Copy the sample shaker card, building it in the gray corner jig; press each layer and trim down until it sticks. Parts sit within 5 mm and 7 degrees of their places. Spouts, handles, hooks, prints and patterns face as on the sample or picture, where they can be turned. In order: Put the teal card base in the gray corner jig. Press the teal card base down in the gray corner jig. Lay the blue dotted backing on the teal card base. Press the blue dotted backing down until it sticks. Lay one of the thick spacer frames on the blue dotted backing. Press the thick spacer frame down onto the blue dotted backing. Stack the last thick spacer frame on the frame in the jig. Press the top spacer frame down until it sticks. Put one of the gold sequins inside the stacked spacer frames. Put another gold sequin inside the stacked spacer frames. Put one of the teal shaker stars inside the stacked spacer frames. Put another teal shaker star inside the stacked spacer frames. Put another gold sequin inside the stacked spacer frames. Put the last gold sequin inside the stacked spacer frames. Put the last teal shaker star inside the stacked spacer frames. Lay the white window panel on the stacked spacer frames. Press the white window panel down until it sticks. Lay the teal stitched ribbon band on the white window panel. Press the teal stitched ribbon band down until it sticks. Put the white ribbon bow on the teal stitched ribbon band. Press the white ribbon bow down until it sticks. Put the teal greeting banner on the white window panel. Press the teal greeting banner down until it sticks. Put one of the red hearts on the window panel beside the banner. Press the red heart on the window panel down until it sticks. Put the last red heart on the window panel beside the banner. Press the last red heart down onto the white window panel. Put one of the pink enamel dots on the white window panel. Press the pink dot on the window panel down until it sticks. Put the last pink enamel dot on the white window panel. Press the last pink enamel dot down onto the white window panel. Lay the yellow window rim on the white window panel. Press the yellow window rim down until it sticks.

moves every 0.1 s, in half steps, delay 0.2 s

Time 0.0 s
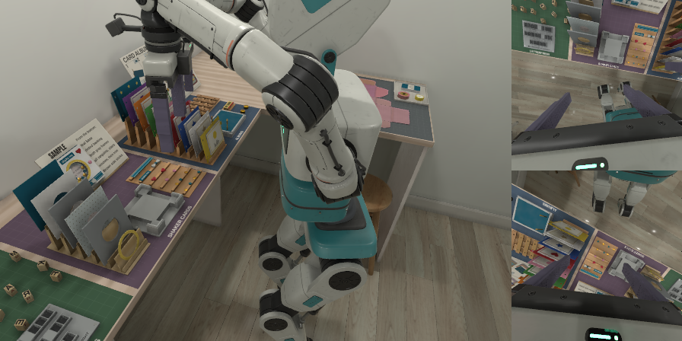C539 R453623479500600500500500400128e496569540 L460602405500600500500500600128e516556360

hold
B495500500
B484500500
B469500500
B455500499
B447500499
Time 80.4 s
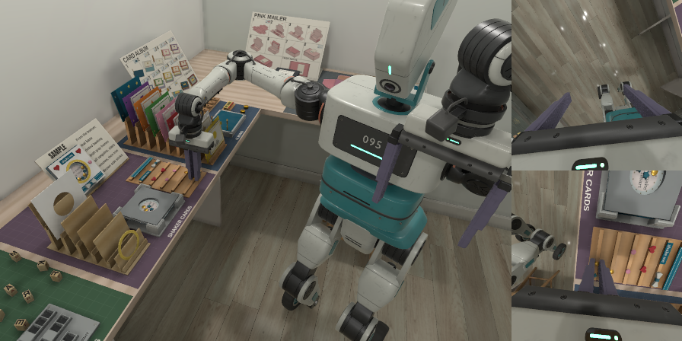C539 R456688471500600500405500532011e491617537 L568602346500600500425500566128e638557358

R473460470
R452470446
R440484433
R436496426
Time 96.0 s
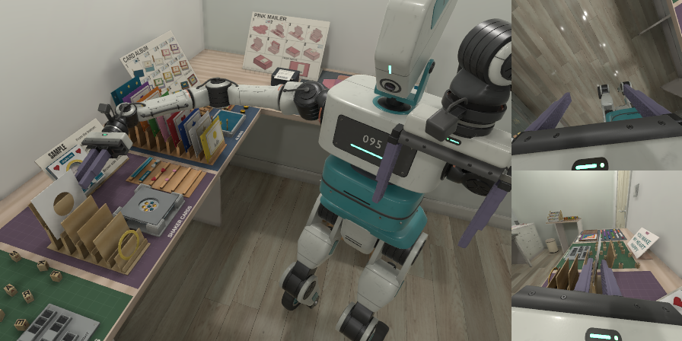C539 R390655419475525407407521531020e475632514 L568602346500600500425500566128e638557358

hold
hold
hold
R500498502
R503486514502500498500
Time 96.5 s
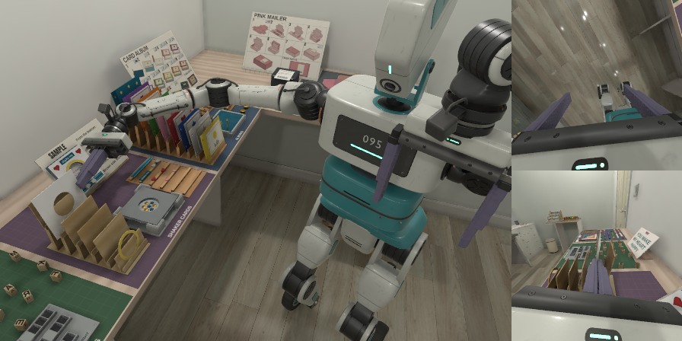C539 R390655419475525407407521531001e475632513 L568602346500600500425500566128e638557358

R507470533506500499500
R515464563514498497500
R523466586521494494500
R526468597523494492500
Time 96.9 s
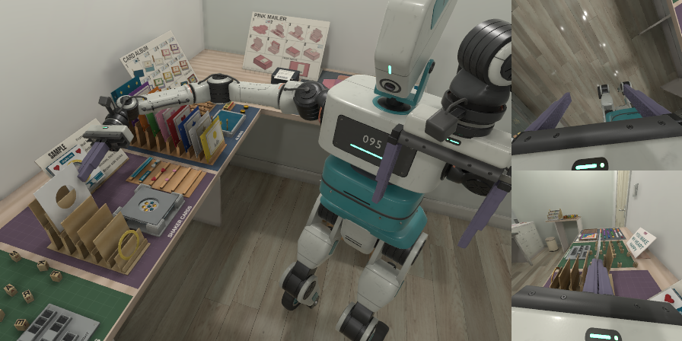C539 R391651424475529407407521531001e476630516 L568602346500600500425500566128e638557358

R526470595523494490500
R528472589521496488500
R529478579519500484500
R530492549512506477500
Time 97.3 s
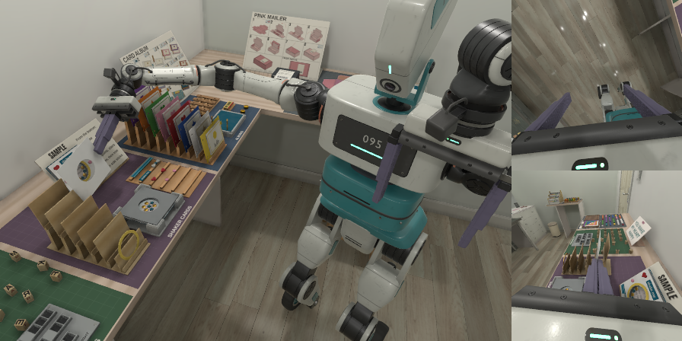C539 R397643445481545413407521531001e480622525 L568602346500600500425500566128e638557358

R531506519505512470500
R530516499501514466500
R527516492497516466500
R525518490497518468500
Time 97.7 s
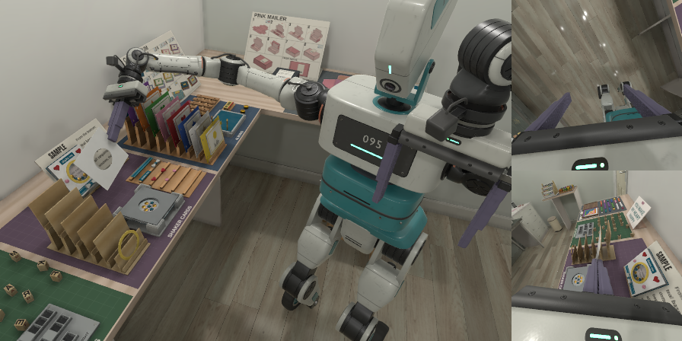C539 R403642454485555418415536539001e484619530 L568602346500600500425500566128e638557358

R527518488497516468500
R527516488497516468500
R525518490499518468500
R527518490499518468500
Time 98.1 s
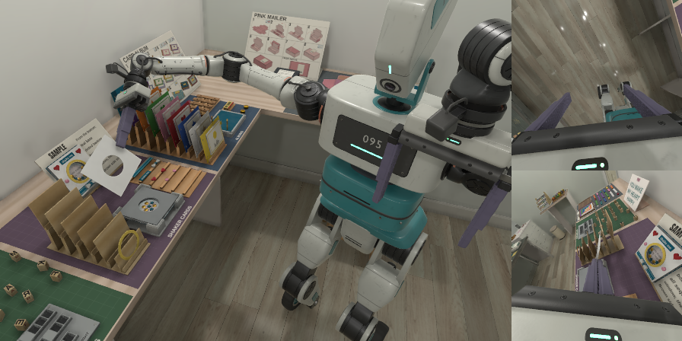C539 R409646451489556418433556548001e486617533 L568602346500600500425500566128e638557358

R527516490497516468500e507502511
R525516490497516468500
R525516490497518468500
R527518490497518468500
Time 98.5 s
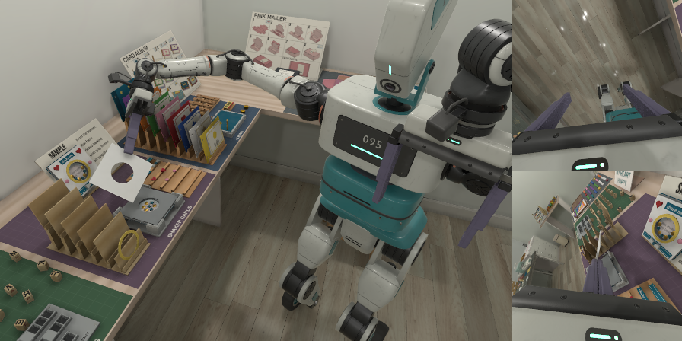C539 R415650449492557418455571554001e488616535 L568602346500600500425500566128e638557358

R527518488497516468500
R525518490499516468500
R525518490499516468500
R527516490497518468500
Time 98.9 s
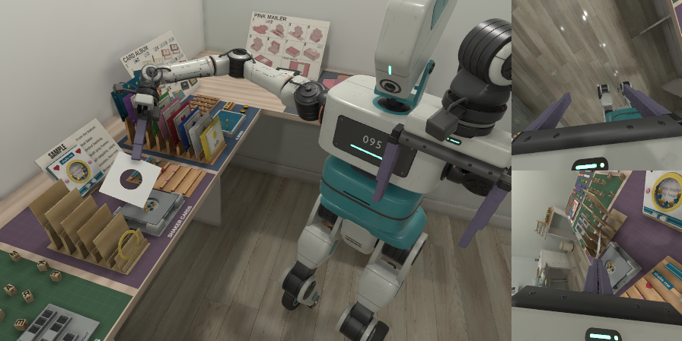C539 R421654447495557418482580557001e490616537 L568602346500600500425500566128e638557358

R527516490497518468500
R523514492498514472500
R517510491498510478500
R508508495499506488500
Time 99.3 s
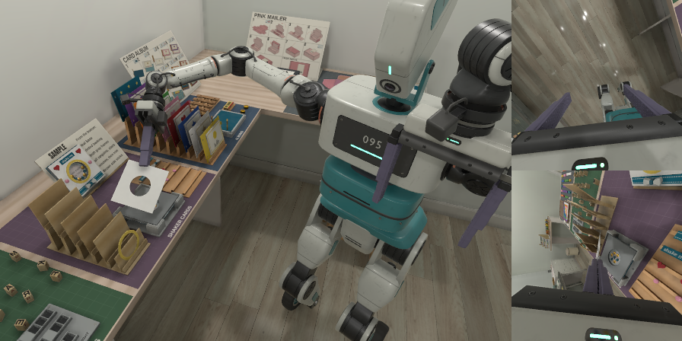C539 R426658445498556417510583556001e492614538 L568602346500600500425500566128e638557358

hold
hold
hold
R500514500
R500530500
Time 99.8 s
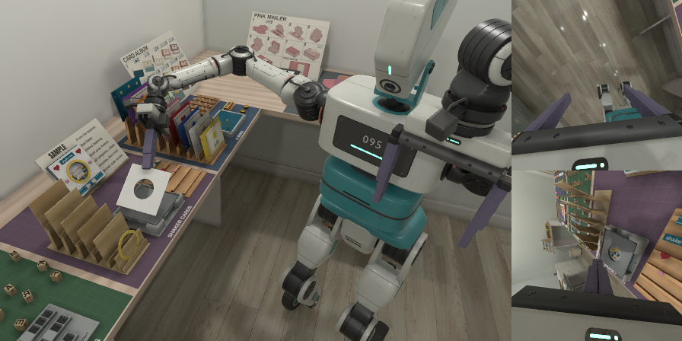C539 R428659444499556417518582555001e492614539 L568602346500600500425500566128e638557358

R498532498
R499526494
R499518494
R498510498
